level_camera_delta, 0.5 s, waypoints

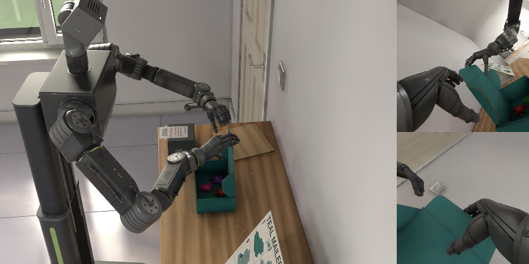R 80 1179 1461, 72 55 42, 48 -83 27, 75, tips 12 -4 105, 17 84 106, 3 83 105, -11 83 102, -23 82 89. L 55 1215 1630, 31 62 -72, -25 79 56, 75, tips 13 4 104, 17 -83 105, 4 -83 105, -11 -83 102, -23 -83 88. Base. Camera 1397, -1 60 80, 100 2 0

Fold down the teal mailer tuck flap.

R413536494500500500499t500500500i502498497m500500500r500500500l500501499 L499500500500500500500t500500501i500500500m500500500r500499500 B500500500
